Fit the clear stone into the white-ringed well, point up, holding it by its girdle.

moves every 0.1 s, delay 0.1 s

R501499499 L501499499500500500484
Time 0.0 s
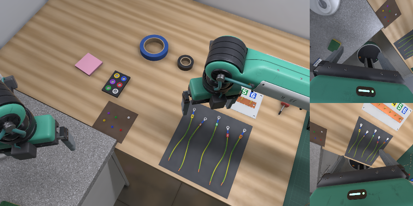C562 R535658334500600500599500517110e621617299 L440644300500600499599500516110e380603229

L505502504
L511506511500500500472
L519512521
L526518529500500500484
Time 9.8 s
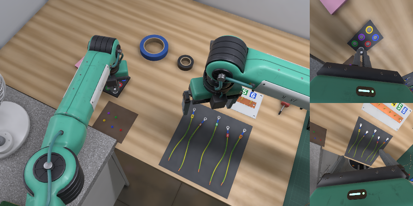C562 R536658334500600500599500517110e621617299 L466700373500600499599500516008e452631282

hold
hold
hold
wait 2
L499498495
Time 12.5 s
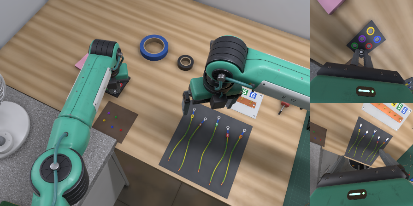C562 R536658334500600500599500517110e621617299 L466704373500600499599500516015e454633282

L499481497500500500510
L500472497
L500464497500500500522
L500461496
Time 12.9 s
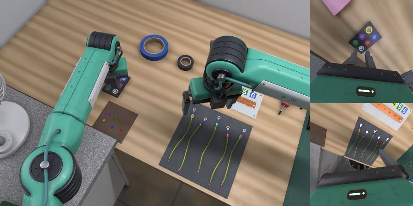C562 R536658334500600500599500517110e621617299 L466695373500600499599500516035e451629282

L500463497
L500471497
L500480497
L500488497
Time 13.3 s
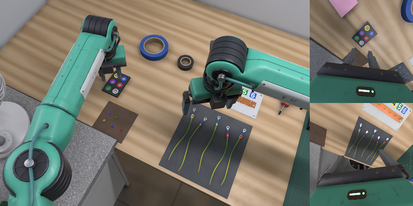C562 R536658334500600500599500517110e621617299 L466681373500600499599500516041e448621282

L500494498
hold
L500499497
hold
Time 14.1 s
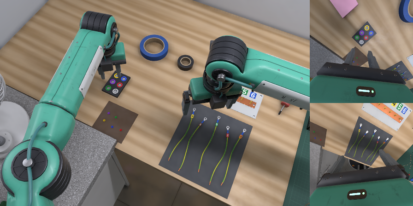C562 R535658334500600500599500517110e621617299 L466679373500600499599500516041e448619282

hold
hold
hold
hold
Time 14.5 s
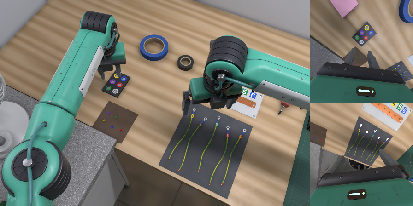C562 R535658334500600500599500517110e621617299 L466679373500600499599500516041e448619282

done
